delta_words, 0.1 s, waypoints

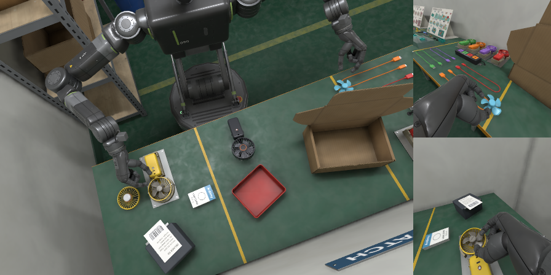R -318 906 165, 63 75 -19, -29 0 -96, 13, tips 15 26 123, 16 66 125, 6 43 74, -10 40 66, -21 39 59. L 439 926 579, -18 74 -65, -96 0 27, 16, tips 15 -25 124, 15 -68 126, 6 -43 75, -10 -41 66, -21 -39 59. Base. Camera 998, -11 94 32, 99 11 0

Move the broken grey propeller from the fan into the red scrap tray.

R right 7 down 7 near 7 tipaway 1 cw 1 tipleft 1 open 3t500498501i500503500m500500501r500499500l500500500 L right 0 close 1t500499500i500500500m500500500r500501500l500500500 B500500500
